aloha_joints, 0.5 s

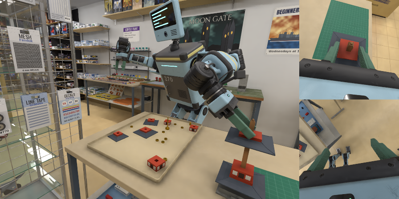R joints 132 60 -77 119 -79 104 -119, 438 -278 314, 17 0 -98, 0 -100 0, 110. L joints 131 56 -120 55 59 -94 -73, 518 717 206, -25 72 -65, 95 32 0, 51. Torso joints 402. Base. Camera 976 865 386, -58 -78 -25, -81 59 3
[2.284, 0.982, -2.096, 0.966, 1.034, -1.637, -1.274, 0.46, 2.309, 1.041, -1.344, 2.078, -1.375, 1.810, -2.070, 1.00, 0.402, 0.000, 0.000, 0.000]

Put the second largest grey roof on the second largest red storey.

[2.132, 0.951, -2.117, 0.923, 1.071, -1.511, -1.180, 0.37, 2.310, 1.041, -1.343, 2.078, -1.374, 1.811, -2.070, 1.00, 0.402, 0.000, 0.000, 0.000]
